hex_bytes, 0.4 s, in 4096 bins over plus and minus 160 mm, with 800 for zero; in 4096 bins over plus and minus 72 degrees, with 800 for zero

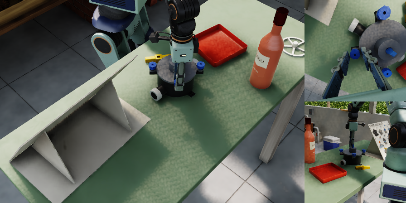R 83 886 837, 0 100 0, -7 0 100, 36. Camera 992, 0 77 64, 100 0 0

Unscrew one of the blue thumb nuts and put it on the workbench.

7FB7FB800809802C0FDBB
